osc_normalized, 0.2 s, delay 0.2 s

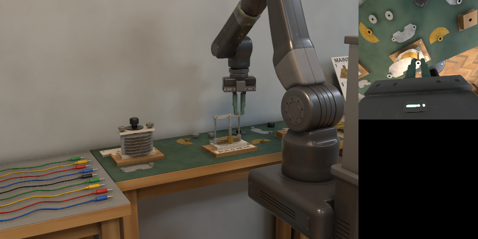R 487 -38 133, 0 -1 -100, -38 -93 0, 13. Base. Camera -826 749 494, 89 -38 -25, -40 -92 -3

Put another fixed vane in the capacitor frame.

[0.000, -0.001, -0.008, 0.000, 0.000, 0.000, 1.00, 0.000, 0.000, 0.000]
